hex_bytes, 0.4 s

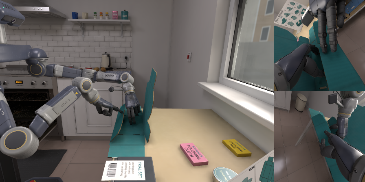R -169 370 780, -1 100 -1, 70 2 72, 51, tips 28 83 87, 27 145 95, -2 154 100, -9 38 58, -21 38 54. L -24 393 846, 17 99 1, -11 1 99, 71, tips 15 -4 125, 24 -90 125, 6 -89 125, -10 -40 66, -21 -39 60. Base. Camera 1231, 0 26 97, 100 -1 0

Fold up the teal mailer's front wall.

9356DE7FF71D8068057B98008008008008008008E38107ED80080080080080080080080080080080080045B800800800800800800800800800800800800800800800800800800
